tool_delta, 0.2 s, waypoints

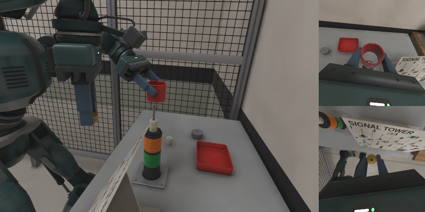R -121 133 288, 0 100 1, 19 1 -98, 27. L 0 139 499, 74 59 -32, -40 1 -92, 56. Base. Camera 1217, 2 36 93, 100 -5 0

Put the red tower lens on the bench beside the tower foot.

R500499500500500500473 L506461498501500499489 B500500500
